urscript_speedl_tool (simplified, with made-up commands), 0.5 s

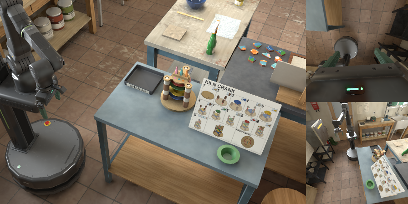R -423 1168 1000, 0 100 0, -29 0 -96, 110. Base. Camera 1531, 2 75 66, 100 -3 0

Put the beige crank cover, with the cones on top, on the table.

speedl(in_tool([0.000, 0.000, 0.000, 0.00, 0.00, 0.00]), a=5)
rq_move(0)
set_base([0.062, -0.148, 0.122])
